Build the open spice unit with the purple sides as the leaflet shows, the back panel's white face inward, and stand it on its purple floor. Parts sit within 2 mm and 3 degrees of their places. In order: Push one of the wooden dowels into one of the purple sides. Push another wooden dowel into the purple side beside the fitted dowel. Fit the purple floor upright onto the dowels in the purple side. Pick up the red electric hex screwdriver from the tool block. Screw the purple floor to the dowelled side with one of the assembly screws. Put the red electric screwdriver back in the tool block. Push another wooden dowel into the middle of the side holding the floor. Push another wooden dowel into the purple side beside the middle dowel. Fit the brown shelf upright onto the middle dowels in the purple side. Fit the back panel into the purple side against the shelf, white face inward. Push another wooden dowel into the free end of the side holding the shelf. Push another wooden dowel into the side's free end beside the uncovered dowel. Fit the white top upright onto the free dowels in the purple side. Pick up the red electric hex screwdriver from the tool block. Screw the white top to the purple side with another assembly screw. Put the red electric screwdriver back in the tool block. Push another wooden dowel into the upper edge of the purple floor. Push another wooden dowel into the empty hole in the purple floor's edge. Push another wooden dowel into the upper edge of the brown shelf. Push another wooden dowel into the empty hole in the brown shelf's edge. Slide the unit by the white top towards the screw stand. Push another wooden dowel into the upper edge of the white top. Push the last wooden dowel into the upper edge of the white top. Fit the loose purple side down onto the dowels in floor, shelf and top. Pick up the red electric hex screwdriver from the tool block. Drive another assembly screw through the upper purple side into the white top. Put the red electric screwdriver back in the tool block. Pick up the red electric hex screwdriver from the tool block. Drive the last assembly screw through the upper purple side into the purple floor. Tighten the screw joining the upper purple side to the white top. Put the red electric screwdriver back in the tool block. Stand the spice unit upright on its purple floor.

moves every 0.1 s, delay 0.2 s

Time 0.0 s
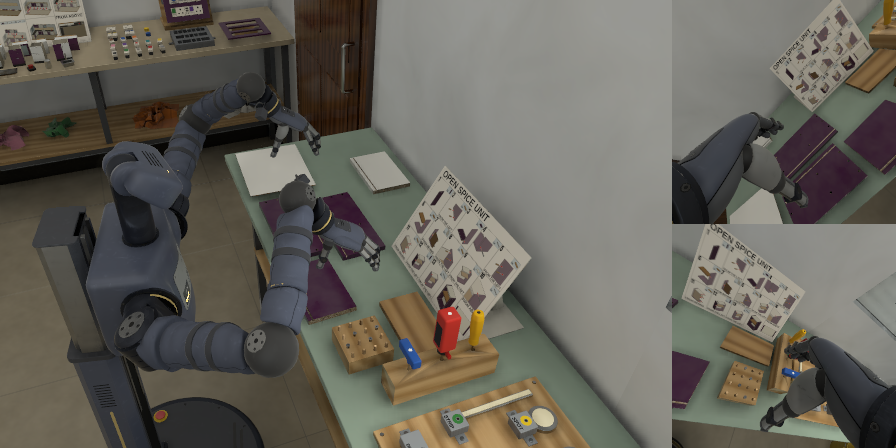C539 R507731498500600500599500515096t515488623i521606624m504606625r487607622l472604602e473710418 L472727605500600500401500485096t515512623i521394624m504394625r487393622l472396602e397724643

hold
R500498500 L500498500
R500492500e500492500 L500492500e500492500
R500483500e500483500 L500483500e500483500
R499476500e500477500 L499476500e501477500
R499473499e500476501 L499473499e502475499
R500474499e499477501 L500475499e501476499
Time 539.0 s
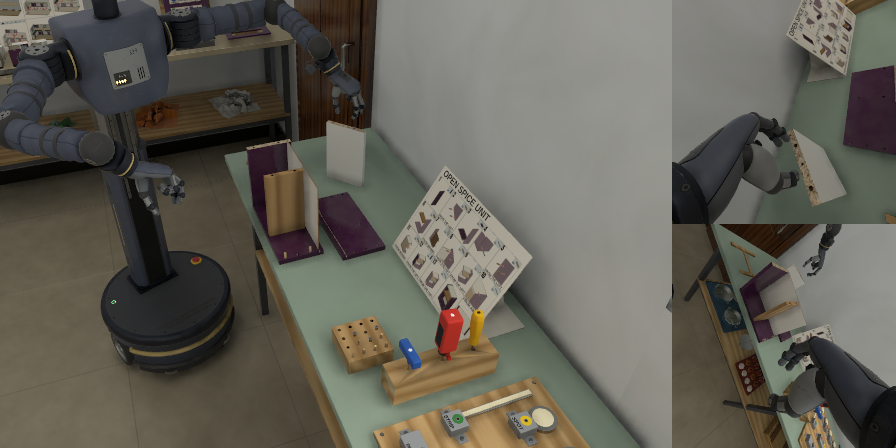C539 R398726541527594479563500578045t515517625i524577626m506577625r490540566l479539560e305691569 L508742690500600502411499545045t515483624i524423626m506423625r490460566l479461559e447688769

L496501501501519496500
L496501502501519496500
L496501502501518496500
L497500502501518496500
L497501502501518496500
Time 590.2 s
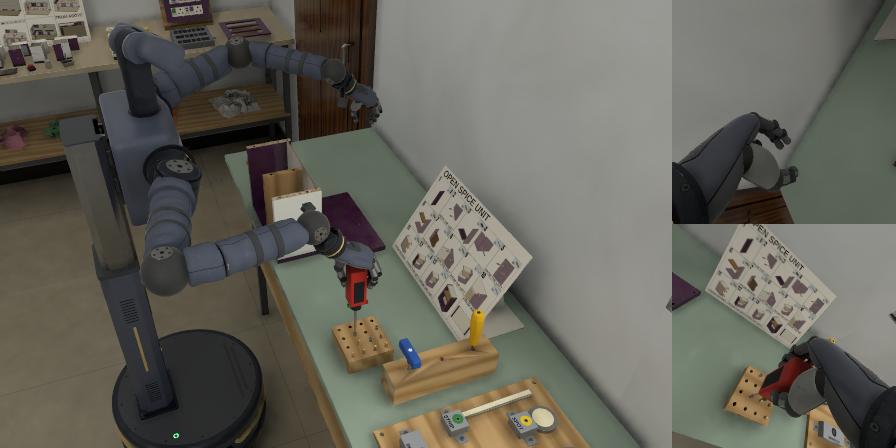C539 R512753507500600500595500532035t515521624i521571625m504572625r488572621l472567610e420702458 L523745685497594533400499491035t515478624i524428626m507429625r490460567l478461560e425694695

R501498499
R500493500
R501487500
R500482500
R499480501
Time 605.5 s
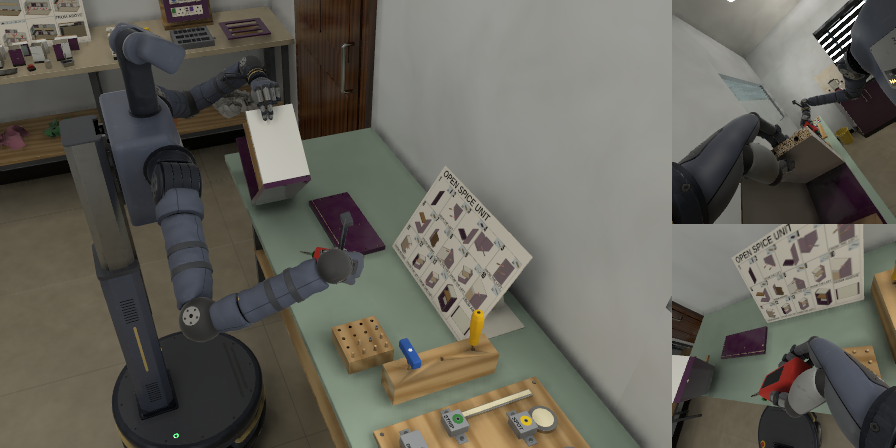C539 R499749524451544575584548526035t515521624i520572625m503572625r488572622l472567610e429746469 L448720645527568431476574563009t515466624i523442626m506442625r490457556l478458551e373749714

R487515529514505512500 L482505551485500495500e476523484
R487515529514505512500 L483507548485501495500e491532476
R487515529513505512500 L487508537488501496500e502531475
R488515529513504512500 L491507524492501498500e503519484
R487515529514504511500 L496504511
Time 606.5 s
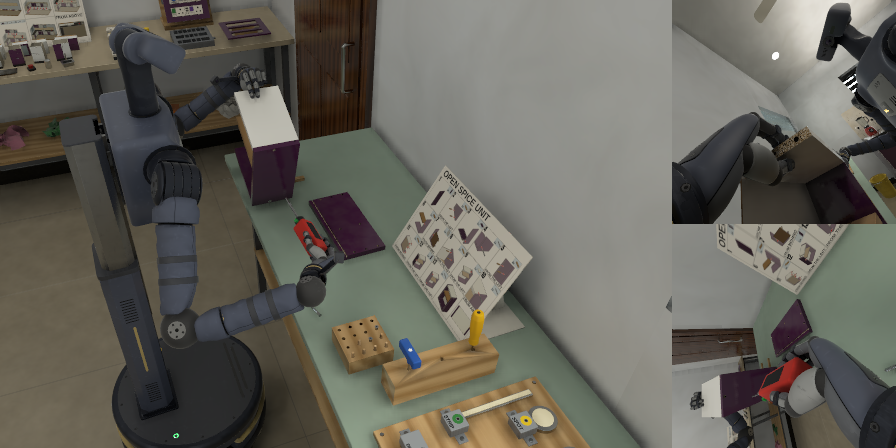C539 R485763557461479590564564542035t515522624i520572625m503572625r488572622l472567610e411771484 L437722676533537413487593535009t515466624i523442625m506442625r490457556l478458551e359767703

R488505528508503508500
R490498524504501504500
R491494521502500502500
R493492518
R495495511
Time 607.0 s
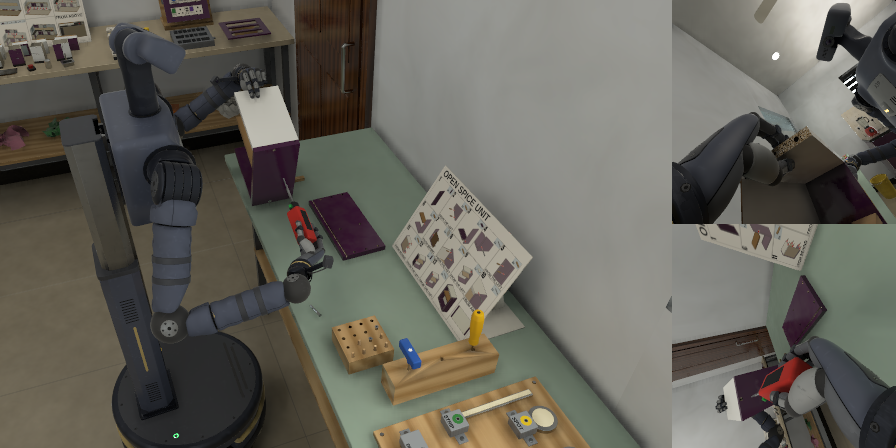C539 R479765572470461587558565549035t515522624i520572625m503572625r488572622l472567610e402779494 L437722676533537413487593535009t515466624i523442625m506442625r490457556l478458551e359767702

hold
hold
R500499499
hold
R500499500
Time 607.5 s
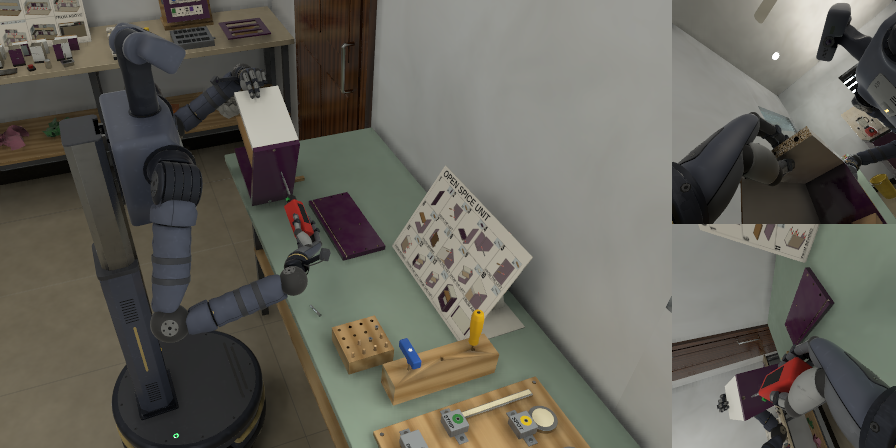C539 R477764576470461587558565549035t515522624i520572625m503572625r488572622l472567610e402780495 L437722676533537413487593535009t515466624i523442625m506442625r490457556l478458551e359767702

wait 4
Rt504550475
R500500499
hold
hold
R500499500
hold
R501500498
R505505487
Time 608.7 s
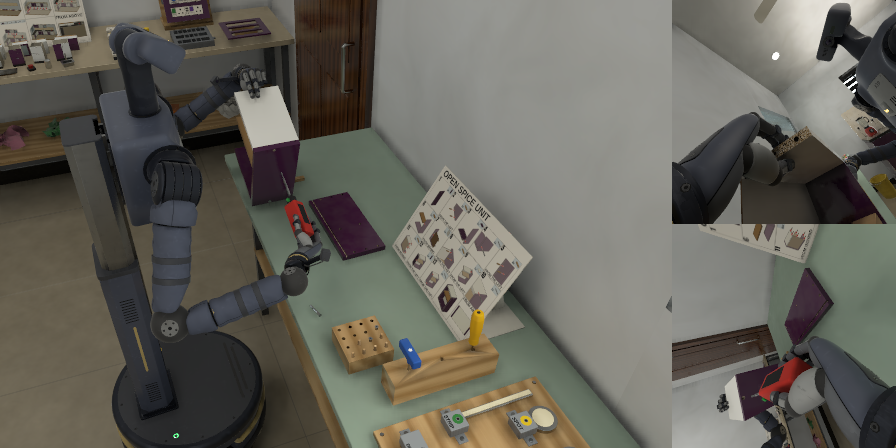C539 R478764575470461587558565549035t515521624i520571625m503572625r488572622l472567610e402780495 L437722676533537413487593535009t515466624i523442625m506442625r490457556l478458551e359767702

R510509475500501500500
R520507469496501500500
R529502469492502500500
R538495474487503500500
R543490478483504500500
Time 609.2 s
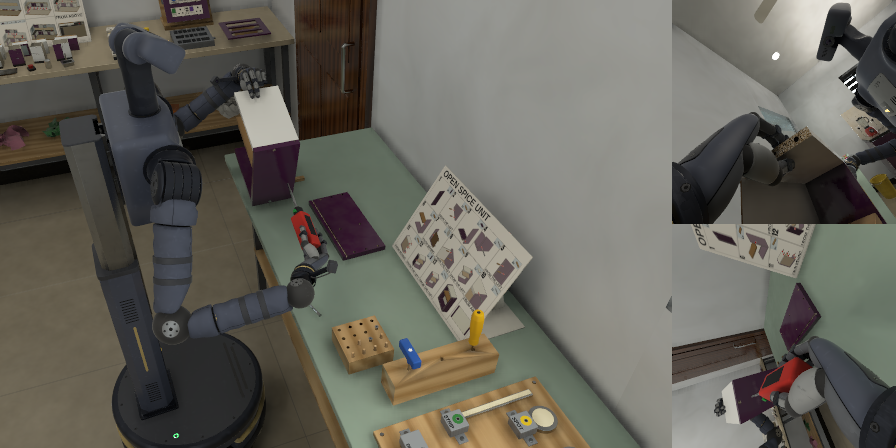C539 R482767567471463588558566547035t514522624i520571625m503572625r488572622l472567610e404778493 L437722676533537413487593535009t515466624i523442625m506442625r490457556l478458551e359767702

R546486480482504500500
R546486480482504500500
R544487480482505499500
R542487480482505499500
R539486478482505500500
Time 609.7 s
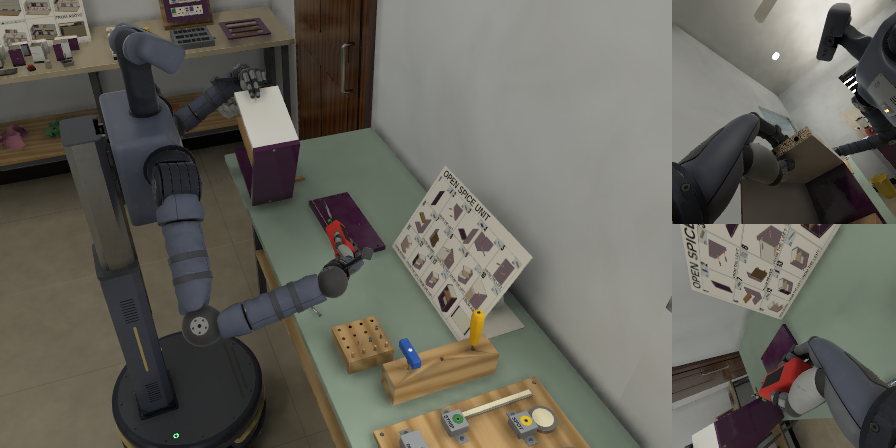C539 R508763554477494597561577519035t514522624i520572625m503572625r488572622l472567610e425765481 L437722676533537413487593535009t515466624i523442625m506442625r490457556l478458551e359767702

R535486476482505500500
R529487475482504500500
R525487473481504500500
R522486471481505500500
R519486471482505500500
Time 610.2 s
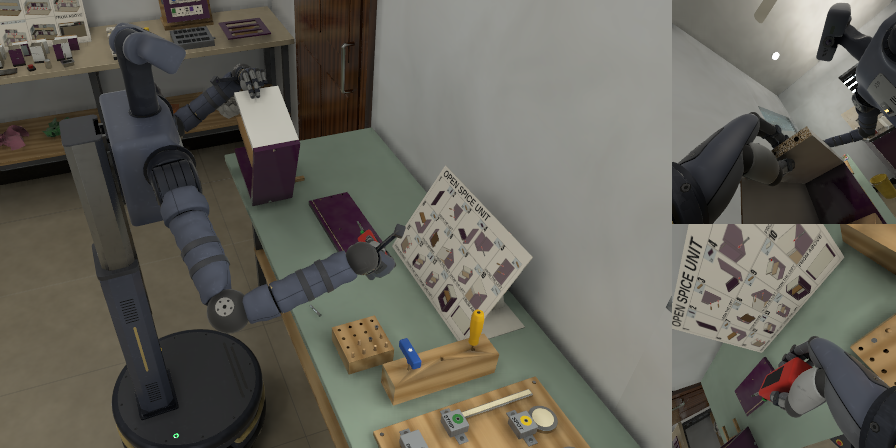C539 R528758541485528595562577487035t514522624i520572625m503572625r488572622l472567610e443746474 L437722676533537413487593535009t515466624i523442625m506442625r490457556l478458551e359767702

R518487471482504500500 Lt506454471m498525484
R517487470482504499500
R517487470482505499500
R517487471482505500500
R517487472482504500500
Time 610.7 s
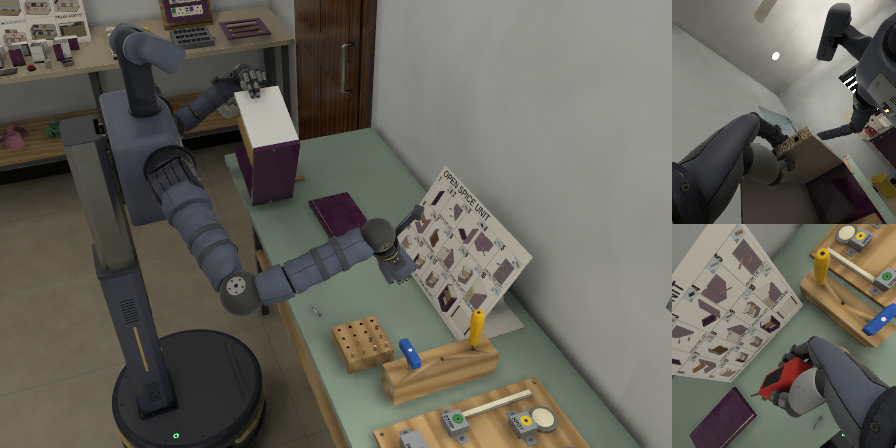C539 R539752525493558581561567457035t514522624i520571625m503572625r488572622l472567610e452731473 L437722676533537413487593535009t515466624i523442625m506442625r490457556l478458551e359767702

R517488472482504500500
R517488472482504500500
R518487472481504499500
R518488473481504499500
R518489473482504500500
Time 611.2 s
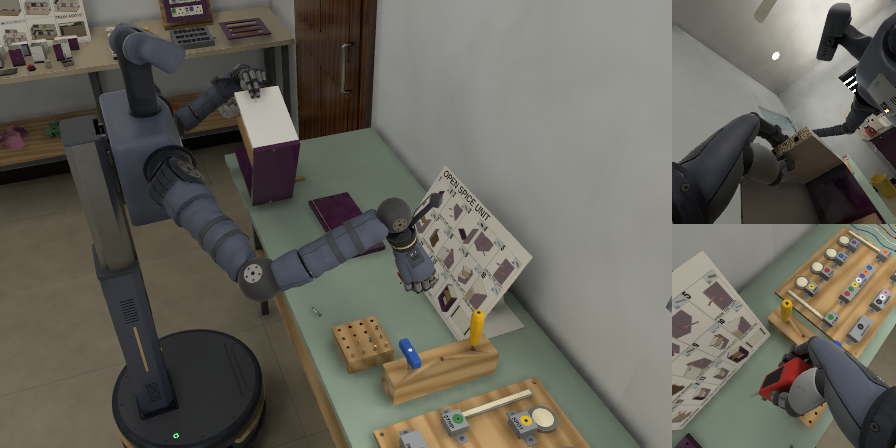C539 R549747508499582557556548432035t514521624i520571625m503572625r488572622l472567610e461727479 L437722676533537413487593535009t515466624i523442625m506442625r490457556l478458551e359767702

R518489473482504500500
R518489473481504500500
R518489473481504499500
R518490473482504499500
R517495475483503500500
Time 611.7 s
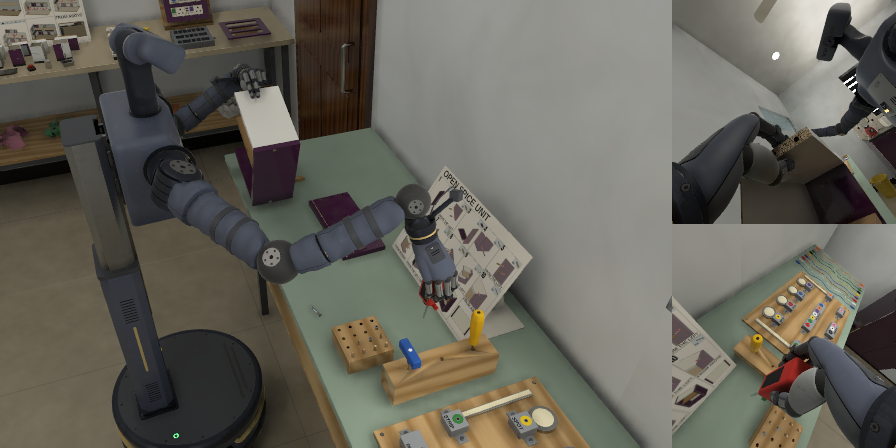C539 R559741491502597526550521416035t514521624i520571625m503572625r488572622l472567610e470722488 L437722676533537413487593535009t515466624i523442625m506442625r490457556l478458551e359767702

R515502479484503500500
R509511488490502499500
R503517496
R500513499
hold
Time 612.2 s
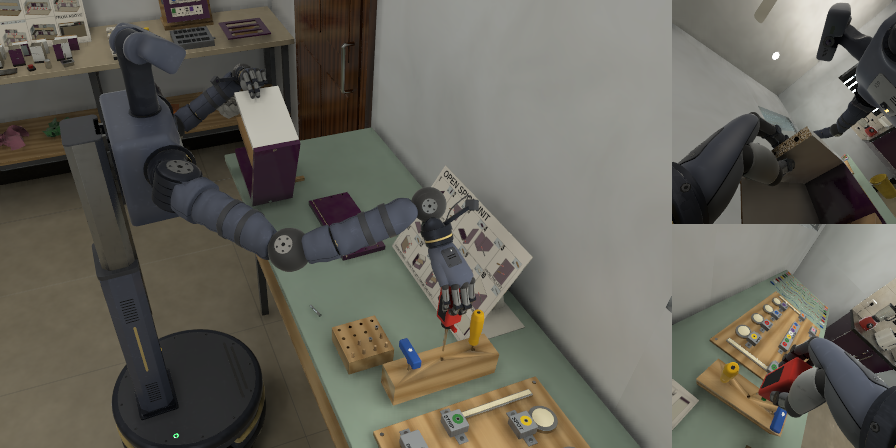C539 R566743480504600502546499411035t515521624i520571625m503572625r488572622l472567609e476719494 L437722676533537413487593535009t515466624i523442625m506442625r490457556l478458551e359767702

hold
hold
R499499501
hold
hold
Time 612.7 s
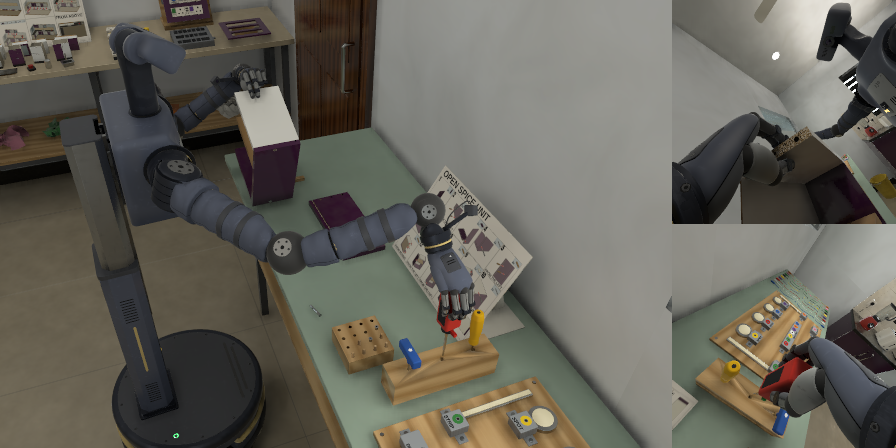C539 R566745480504600502546499411035t515521624i520571625m503572625r488572622l472567610e475721493 L437722676533537413487593535009t515466624i523442625m506442625r490457556l478458551e359767702

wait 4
R499498501
R499498501499500500500
hold
R499498500
hold
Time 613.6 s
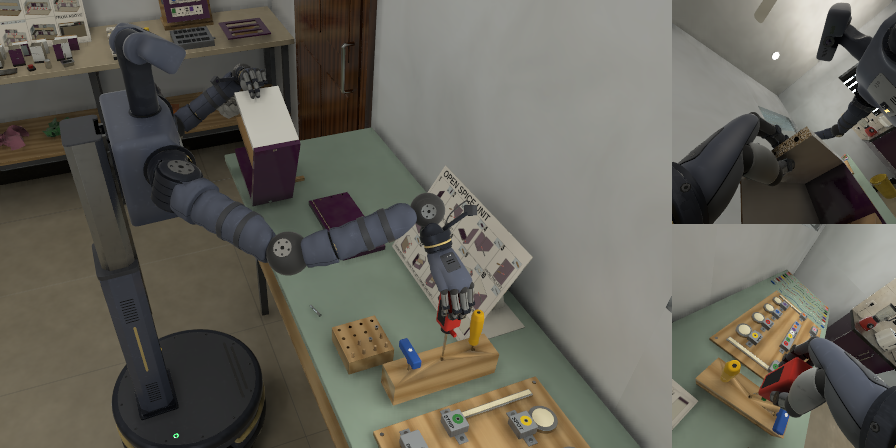C539 R566745480504600501546499411035t515521624i520571625m503572625r488572622l472567610e475721493 L437722676533537413487593535009t515466624i523442625m506442625r490457556l478458551e359767702

hold
R498500499
R497501498
R497502499
R498502500
R499501500
R499500500
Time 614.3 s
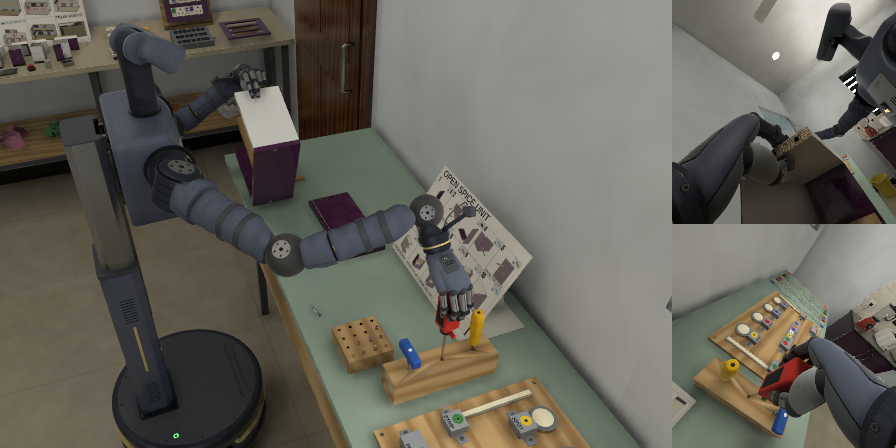C539 R565746480505600501546499411035t515521624i520571625m503572625r488572622l472567610e474722492 L437722676533537413487593535009t515466624i523442625m506442625r490457556l478458551e359767702

R499501500
hold
R500501500
R499502500
R499502501
